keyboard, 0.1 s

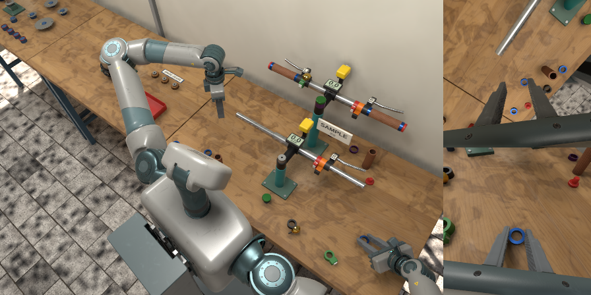R 403 1261 440, -25 71 66, 94 0 35, 31. L -99 1021 891, 0 100 0, 10 0 -100, 44. Base. Camera 1279, -8 82 57, 100 9 0

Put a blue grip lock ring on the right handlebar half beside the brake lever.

R> r10 x10
